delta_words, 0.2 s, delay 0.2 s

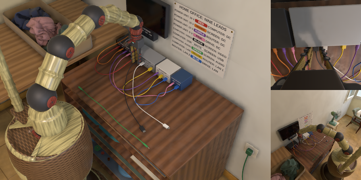R -22 1321 1570, 0 100 -1, 67 -1 -74, 26. Base. Camera 2063, -2 71 70, 100 2 0

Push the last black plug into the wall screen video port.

R left 1 up 19 near 2 tipaway 0 open 18 B500500500
